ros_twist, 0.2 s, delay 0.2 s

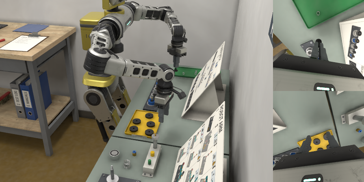R 353 -371 93, 0 0 -100, -23 -97 0, 52. L 354 166 100, 1 0 -100, 76 -65 0, 5. Base. Camera 476 -1458 821, -19 85 -48, 98 21 -1

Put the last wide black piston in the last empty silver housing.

right_twist: {linear: {x: 0.000, y: 0.000, z: 0.000}, angular: {x: 0.00, y: 0.00, z: 0.00}}
right_gripper: {position: 0.052}
left_twist: {linear: {x: -0.134, y: -0.088, z: -0.034}, angular: {x: 0.03, y: 0.00, z: 0.25}}
left_gripper: {position: 0.000}
cmd_vel: {linear: {x: 0.000, y: 0.000}, angular: {z: 0.00}}
